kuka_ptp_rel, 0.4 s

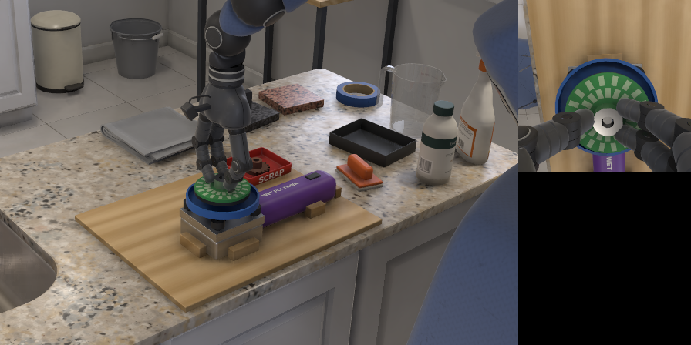R joints 147 9 -136 113 -38 40 -163, 660 19 1060, 0 1 -100, 99 -13 0, 21, tips 0 -22 176, 15 22 177, -15 22 178. Torso joints 568. Base. Camera -369 880 1784, 65 -60 -47, -66 -75 4

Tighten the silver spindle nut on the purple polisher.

PTP_REL {A1 -4.02, A2 3.15, A3 6.23, A4 -0.53, A5 -8.79, A6 -1.85, A7 40.58}
GRIP(5.9)
